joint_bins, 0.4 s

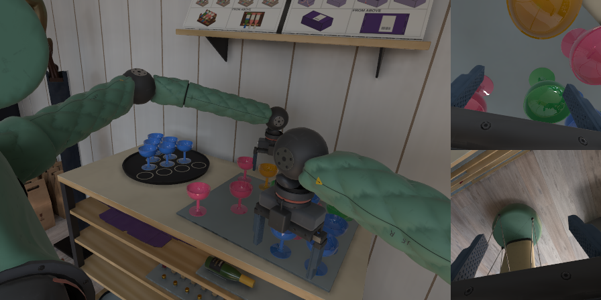R joints 96 59 -79 141 -76 98 -97, 483 -206 234, 0 0 -100, 0 -100 0, 110. L joints 105 27 -113 75 107 -78 78, 944 143 143, -1 1 -100, 56 -83 -1, 108. Torso joints 645. Base. Camera 81 -407 611, 68 63 -37, 69 -72 6

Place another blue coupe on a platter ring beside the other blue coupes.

128 128 128 128 128 128 128 255 125 100 129 115 133 131 182 250 128 128 128 128
